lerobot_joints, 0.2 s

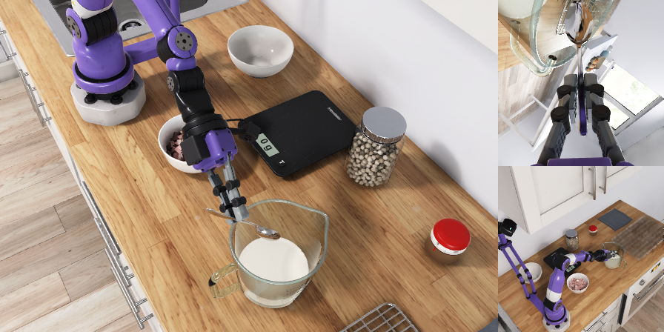R joints -11 19 114 16 -13 71, 478 22 169, 88 -10 -47, 46 47 75, 6. Camera 813 -199 770, -51 37 -78, 53 85 5
{"j1.pos": -11.1, "j2.pos": 19.2, "j3.pos": 113.6, "j4.pos": 15.9, "j5.pos": -13.1, "j6.pos": 70.8, "grip.pos": 7}

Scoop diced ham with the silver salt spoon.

{"j1.pos": -13.7, "j2.pos": 10.7, "j3.pos": 113.9, "j4.pos": 19.8, "j5.pos": 4.8, "j6.pos": 88.1, "grip.pos": 0}
